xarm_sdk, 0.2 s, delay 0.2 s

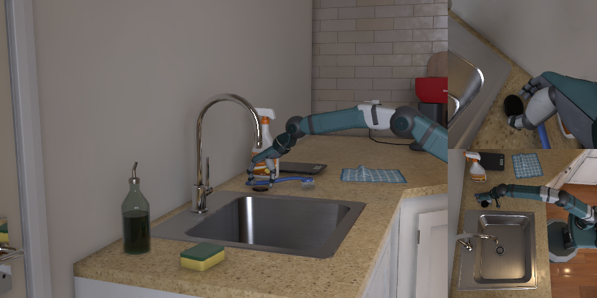R 821 -106 944, 6 -1 -100, 99 -16 6, 51, tips 15 14 124, 21 80 125, 4 80 125. Camera 186 1733 1387, 38 -91 -16, -92 -39 -1
arm.set_servo_cartesian([821.2, -105.9, 943.8, 176.7, 0.0, 80.9])
arm.set_gripper_position(455)
arm.move_thumb(15.2, 13.9, 124.0)
arm.move_index(21.2, 80.2, 125.2)
arm.move_middle(4.1, 80.4, 125.3)

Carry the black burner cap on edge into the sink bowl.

arm.set_servo_cartesian([822.4, -107.7, 930.9, 180.3, 0.1, 80.9])
arm.set_gripper_position(404)
arm.move_thumb(15.2, 19.9, 124.0)
arm.move_index(21.2, 76.2, 125.2)
arm.move_middle(4.1, 78.4, 125.2)
